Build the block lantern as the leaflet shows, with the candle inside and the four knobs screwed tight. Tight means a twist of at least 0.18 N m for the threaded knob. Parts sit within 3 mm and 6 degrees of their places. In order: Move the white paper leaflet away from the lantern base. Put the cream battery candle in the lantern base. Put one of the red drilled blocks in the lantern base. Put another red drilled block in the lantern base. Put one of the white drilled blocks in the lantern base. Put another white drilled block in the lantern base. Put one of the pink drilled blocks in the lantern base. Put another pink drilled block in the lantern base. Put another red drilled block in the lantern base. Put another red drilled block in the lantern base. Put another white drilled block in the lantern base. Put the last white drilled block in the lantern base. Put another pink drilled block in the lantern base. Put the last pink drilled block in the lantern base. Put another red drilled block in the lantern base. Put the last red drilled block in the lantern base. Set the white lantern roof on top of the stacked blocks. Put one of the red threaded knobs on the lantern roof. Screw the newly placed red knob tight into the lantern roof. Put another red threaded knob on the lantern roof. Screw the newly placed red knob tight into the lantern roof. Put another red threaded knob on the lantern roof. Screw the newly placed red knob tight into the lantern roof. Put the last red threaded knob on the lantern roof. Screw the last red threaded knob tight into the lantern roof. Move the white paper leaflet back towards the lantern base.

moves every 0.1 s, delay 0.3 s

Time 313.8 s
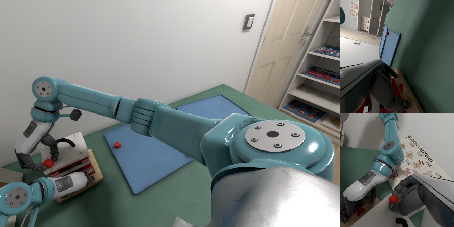C537 R409603326501600501434501425019t515529624i524563625m506563625e490568337 L423634324471586542419502441045t511494624i513412625m506457573e423575224 E441537

R499501500500555500500t503505499i499498500m500498499
R499501500500555500500t503504499
R499501500500555500500m500497499
R499501500500555499500
R499501500501551499500m500497499
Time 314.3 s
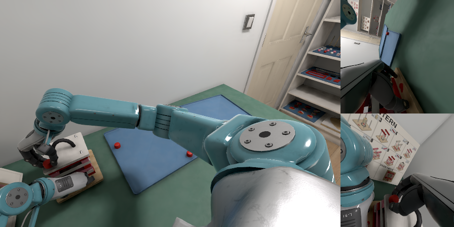C537 R409603326500600500400500505019t514530624i524563625m506564625e500575341 L423634324471586542419502441045t511494624i513412625m506457573e423575224 E441537

R499500500501531499500
R500500500501511499500
hold
Rt500504499m500496498
hold
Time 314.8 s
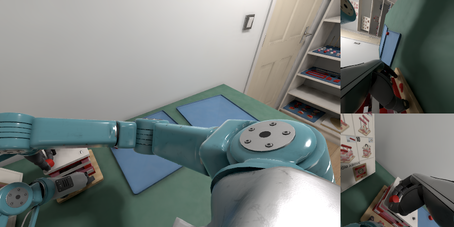C537 R409603326499600500446500584019t516530624i524563625m507565625e488578330 L423634325471586542419502441045t510494624i513412625m506457573e423575224 E441537

hold
Rt500503499m500497499
R499501501t500501500i500499500m500499500
Rt500499500i500501500m500501500
Rt500498500i500502500m500502500
R500502501t500498500i500503500m500502500
Rt500497500i500503500m500503500
Rt500498500m500502500
Ri500503500m500501500
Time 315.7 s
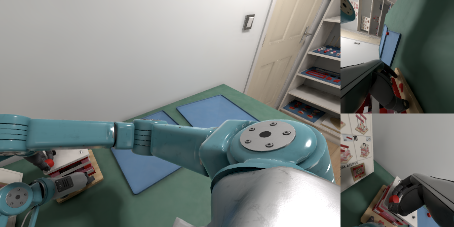C537 R408603326500600500447500585022t516529624i524564626m507566625e487578329 L423634324471586542419502441045t511494624i513412625m506457573e423575224 E441537

R499501501500496500500i500502500
R499501501499476500500t499499500
R500501502499456499500
R501501502500447500500
R500501501500445500500e527491523
R499500501499445500500
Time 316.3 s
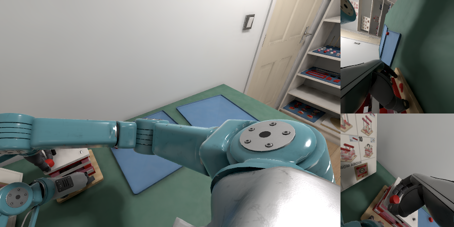C537 R408603326500600500436500577028t516526624i524569626m507569625e490578332 L423634325471586542419502441045t510494624i513412625m506457573e423575224 E441537

R499500502499445500500
R499501502499445501500
R499500502499445501500
R498500502498445500500
R498500501499447500500t500503500i500496500m500497500
